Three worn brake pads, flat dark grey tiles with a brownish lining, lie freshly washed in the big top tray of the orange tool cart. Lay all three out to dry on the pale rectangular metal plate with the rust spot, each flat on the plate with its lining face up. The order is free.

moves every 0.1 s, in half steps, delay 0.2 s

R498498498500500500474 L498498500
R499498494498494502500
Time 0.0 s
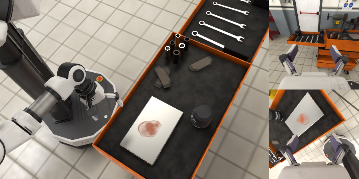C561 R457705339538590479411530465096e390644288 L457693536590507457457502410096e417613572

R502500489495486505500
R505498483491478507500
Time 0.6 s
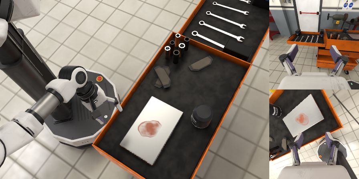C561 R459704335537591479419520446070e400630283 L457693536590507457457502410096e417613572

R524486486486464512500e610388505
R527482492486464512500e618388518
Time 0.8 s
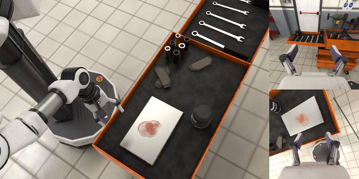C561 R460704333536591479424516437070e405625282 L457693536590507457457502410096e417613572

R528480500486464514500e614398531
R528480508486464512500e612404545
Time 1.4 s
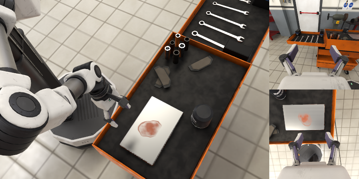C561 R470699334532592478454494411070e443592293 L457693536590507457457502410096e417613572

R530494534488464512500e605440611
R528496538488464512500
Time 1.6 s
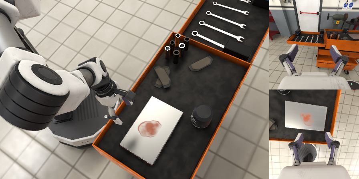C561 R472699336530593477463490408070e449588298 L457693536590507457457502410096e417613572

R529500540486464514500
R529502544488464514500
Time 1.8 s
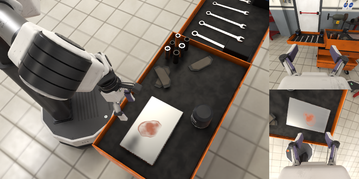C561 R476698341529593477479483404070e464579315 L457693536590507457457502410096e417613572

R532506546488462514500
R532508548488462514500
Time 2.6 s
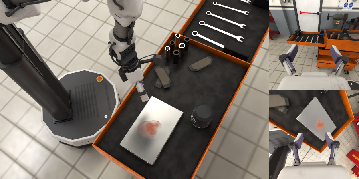C561 R489702360523594474532467411070e483574363 L457693536590507457457502410096e417613572

R528520546490464514500
R527520544492462513500
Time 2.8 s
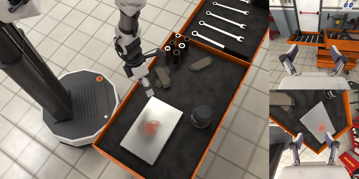C561 R492704364522594473542466416070e483574368 L457693536590507457457502410096e417613572

R527520544492462513500
R523522543492462513500 L497498496
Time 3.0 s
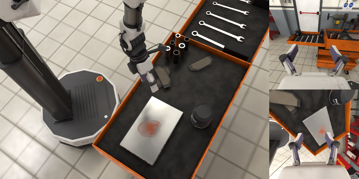C561 R495706370521594472557465425070e484577380 L457693536590507457457502410096e417613572

R523524541492464513500
R520526539492464513500
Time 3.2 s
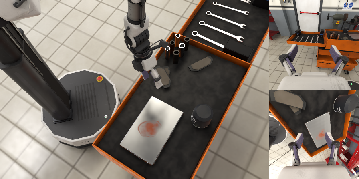C561 R498709374520594472568466435070e484579387 L457693536590507457457502410096e417613572

R520526537492464513500
R517526534492462513500
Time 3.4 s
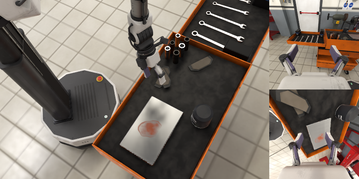C561 R500711378519594471576468444070e483582392 L456694536590507457457502410096e417613572

R515526532494462513500
R513528530494462513500
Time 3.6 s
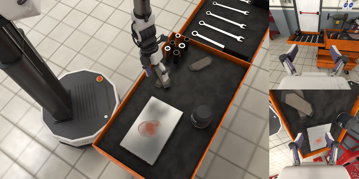C561 R502714382518594470584470456070e483585396 L456694536590507457457502410096e417613572

R513526528494462513500
R512526526494462513500
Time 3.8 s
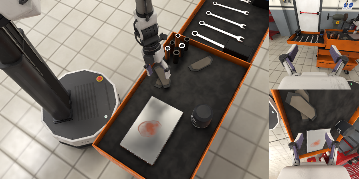C561 R504717385517594470591473468070e483588399 L456694536590507457457502410096e417613572

R512526524494462513500
R509526521492462515500
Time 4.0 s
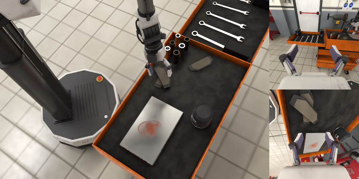C561 R506720388517594470595477480070e483591401 L456694536590507457457502410096e417613572

R509524519492462515500
R507524517494462515500
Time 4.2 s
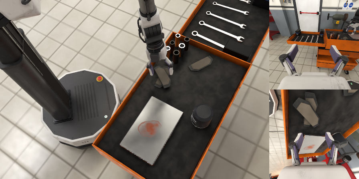C561 R507722391516594470598482493070e482594403 L456694536590507457457502410096e417613572

R504522515494462513500
R502520512494462513500
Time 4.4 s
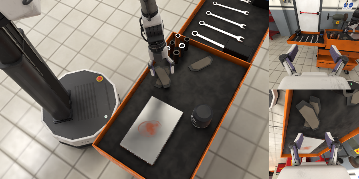C561 R508725393514594469599487507070e482597404 L456694536590507457457502410096e417613572

R502516510494462513500
R499514508496466513500
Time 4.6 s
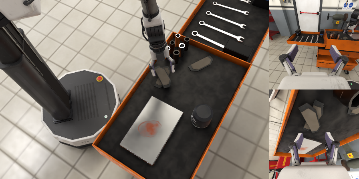C561 R508727394514594469598492520070e482599405 L456694536590507457457502410096e417613572

R499512506496472511500
R498508502497482507500
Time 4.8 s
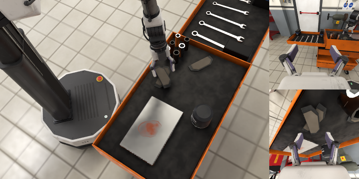C561 R509729395513594469595497532070e482601406 L456694536590507457457502410096e417613572

hold
hold
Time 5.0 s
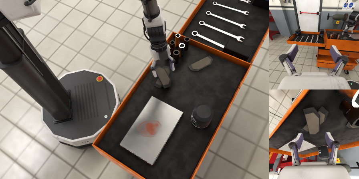C561 R509730396513594468592500539070e482602407 L456694536590507457457502410096e417613572

R498498498
hold
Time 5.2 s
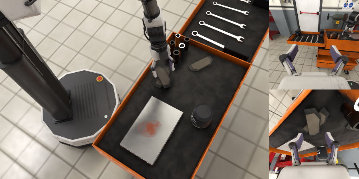C561 R509730396513594468592501539070e482603407 L456694536590507457457502410096e417613572

R497504496
R497524494
R497540494502500498500
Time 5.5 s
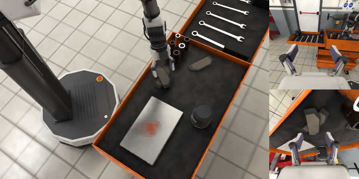C561 R509730396513594468592501539070e482603407 L456694536590507457457502410096e417613572

R497542496
R497532496
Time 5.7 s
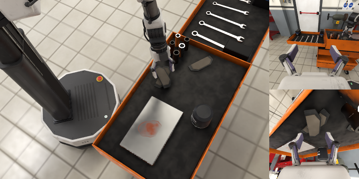C561 R509734396513594469592500539070e482607406 L456694536590507457457502410096e417613572

hold
R498504498
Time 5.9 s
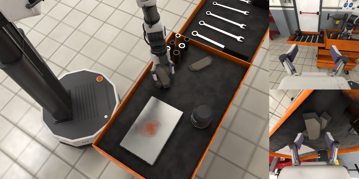C561 R509738396513594469592500539070e482610405 L457694536590507457457502410096e417613572

hold
hold
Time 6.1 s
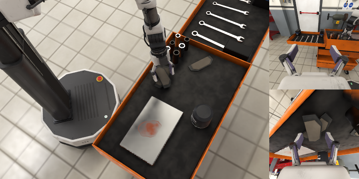C561 R509738396514594469592500539070e482611405 L456694536590507457457502410096e417613572

hold
R497498496
hold
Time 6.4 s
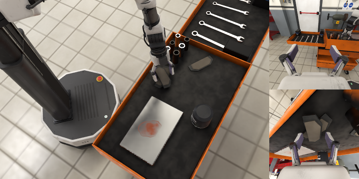C561 R509738396514594469592499539070e482611405 L456694536590507457457502410096e417613572

R495496495
hold
hold
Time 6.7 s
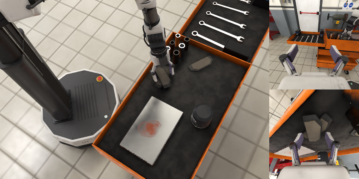C561 R509738396514594469592499539070e482611405 L456694536590507457457502410096e417613572

hold
R497498496500498500460
